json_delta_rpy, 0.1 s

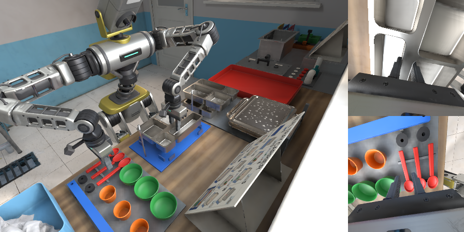R 312 -330 887, 0 0 -100, -100 -3 0, 30. L 358 2 875, 0 0 -100, -100 -3 0, 24. Base. Camera 842 -453 1448, -58 54 -61, 72 69 -7

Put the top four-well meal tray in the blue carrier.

{"right": {"position": {"x": 0.8, "y": 0.8, "z": -5.0}}, "left": {"position": {"x": -0.4, "y": -0.7, "z": -3.6}, "grip": 0.12}}
